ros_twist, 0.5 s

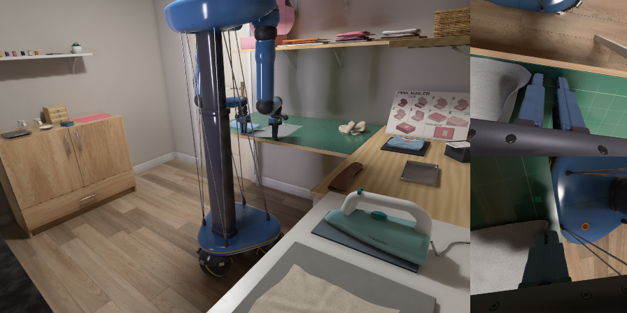R 313 -114 827, -10 0 -99, -99 0 10, 2. L 313 153 818, 0 0 -100, 1 100 0, 16. Base. Camera -1202 -1094 1380, 70 62 -36, 65 -76 -6

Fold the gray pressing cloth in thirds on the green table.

right_twist: {linear: {x: 0.000, y: 0.000, z: 0.000}, angular: {x: 0.00, y: 0.00, z: 0.00}}
right_gripper: {position: 0.005}
left_twist: {linear: {x: 0.000, y: 0.000, z: 0.039}, angular: {x: 0.00, y: 0.00, z: -0.50}}
left_gripper: {position: 0.016}
cmd_vel: {linear: {x: 0.000, y: 0.000}, angular: {z: 0.000}}
